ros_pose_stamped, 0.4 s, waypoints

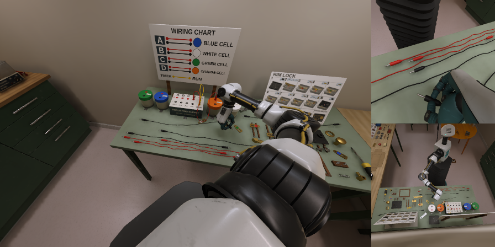R 254 -539 69, -38 -31 -87, 10 92 -37, 0, tips 19 34 107, 19 53 109, 7 45 63, -10 42 56, -22 42 51. Base. Head -38 50. Camera 55 -54 657, 50 -39 -77, -61 -79 0
pose: {position: {x: 0.2538, y: -0.5389, z: 0.0687}, orientation: {x: -0.085, y: -0.963, z: 0.178, w: 0.183}}
gripper: {position: 0.0003}
thumb: {thumb_x: 0.0189, thumb_y: 0.0336, thumb_z: 0.1066}
index: {index_x: 0.0189, index_y: 0.0531, index_z: 0.1090}
middle: {middle_x: 0.0066, middle_y: 0.0447, middle_z: 0.0629}
ring: {ring_x: -0.0100, ring_y: 0.0424, ring_z: 0.0560}
little: {little_x: -0.0219, little_y: 0.0416, little_z: 0.0507}
base: {forward: 0.0000, left: 0.0000, turn_left: 0.000}
head: {pan: -0.662, tilt: 0.871}

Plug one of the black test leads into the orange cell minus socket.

pose: {position: {x: 0.3026, y: -0.5647, z: 0.1069}, orientation: {x: -0.283, y: -0.873, z: 0.390, w: 0.080}}
gripper: {position: 0.0000}
thumb: {thumb_x: 0.0187, thumb_y: 0.0471, thumb_z: 0.0987}
index: {index_x: 0.0230, index_y: 0.0353, index_z: 0.0954}
middle: {middle_x: 0.0066, middle_y: 0.0447, middle_z: 0.0628}
ring: {ring_x: -0.0101, ring_y: 0.0430, ring_z: 0.0560}
little: {little_x: -0.0215, little_y: 0.0416, little_z: 0.0510}
base: {forward: -0.0004, left: -0.0004, turn_left: 0.000}
